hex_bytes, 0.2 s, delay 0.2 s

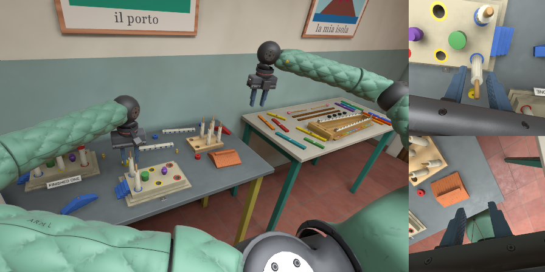R 264 376 902, 0 100 0, 97 0 23, 36. L -221 542 660, 0 100 1, -92 0 -38, 32. Camera 651, 5 53 85, 100 -9 0

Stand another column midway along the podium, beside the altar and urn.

8ED5FB8DC7F97F17B8ABC791928648800800801B48
